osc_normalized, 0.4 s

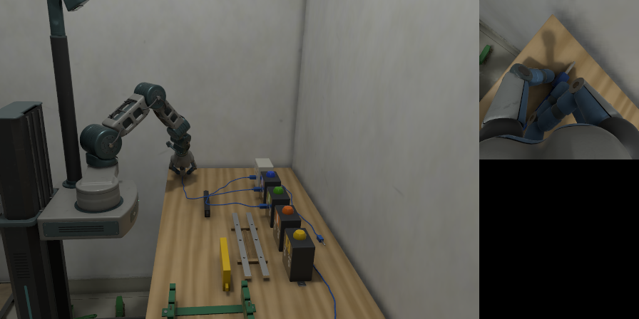R 329 604 19, 2 54 -84, 100 -5 0, 29, tips 0 -24 157, -23 0 99, 0 24 157, 10 0 138. Base. Camera 373 -1263 770, 12 93 -34, 99 -11 4

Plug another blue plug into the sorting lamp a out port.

[0.000, 0.000, 0.000, 0.000, 0.000, 0.000, 1.00, 0.000, 0.048, -0.004, 0.000, 0.000, 0.000, 0.000, -0.105, -0.024, 0.000, 0.000, 0.000, 0.000, 0.000, 0.000]
